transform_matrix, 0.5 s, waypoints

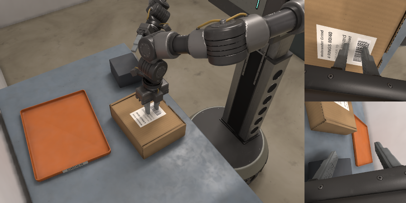R 484 -156 1012, 79 51 -35, 40 1 92, 80. L 558 60 944, 3 0 -100, -100 -3 -3, 28. Base. Camera 922 670 1805, -34 -56 -76, -85 53 -2
right matrix: -0.466 0.400 0.789 0.484 0.863 0.009 0.505 -0.156 0.195 0.917 -0.349 1.012; gripper: 0.080
left matrix: 0.032 -0.999 0.032 0.558 -0.999 -0.032 0.000 0.060 0.001 -0.032 -0.999 0.944; gripper: 0.028
base: 0.000 0.000 0.000

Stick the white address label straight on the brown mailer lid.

right matrix: -0.481 0.423 0.768 0.484 0.852 0.016 0.524 -0.172 0.209 0.906 -0.367 1.016
left matrix: 0.032 -0.999 0.031 0.557 -0.999 -0.032 -0.001 0.061 0.002 -0.031 -1.000 0.941
